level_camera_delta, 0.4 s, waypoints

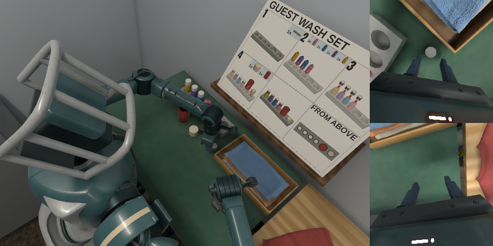R 160 817 261, 13 99 11, 61 0 -79, 64. L 142 900 547, 9 99 6, -41 9 -91, 46. Base. Camera 939, 3 81 59, 100 -4 0

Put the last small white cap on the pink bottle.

R500500500 L514510499496499506497 B500500500
